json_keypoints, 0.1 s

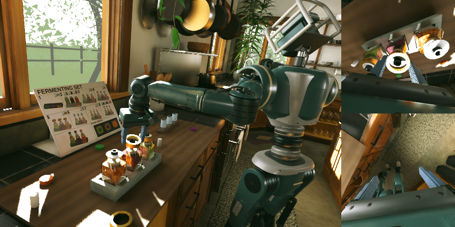R 364 -202 254, 0 0 -100, 0 -100 0, 110. L 108 675 157, 24 3 -97, -10 99 0, 58. Base. Camera -576 888 476, 85 -44 -28, -43 -90 11
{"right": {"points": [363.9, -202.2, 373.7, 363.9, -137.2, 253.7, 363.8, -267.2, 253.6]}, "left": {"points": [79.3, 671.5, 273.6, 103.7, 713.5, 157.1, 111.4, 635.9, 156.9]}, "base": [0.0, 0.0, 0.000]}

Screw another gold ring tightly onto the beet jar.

{"right": {"points": [364.2, -202.1, 374.1, 364.2, -137.1, 254.1, 364.1, -267.1, 254.0]}, "left": {"points": [81.4, 672.1, 270.6, 106.0, 709.6, 154.1, 112.9, 640.9, 153.9]}, "base": [0.1, -0.1, 0.000]}
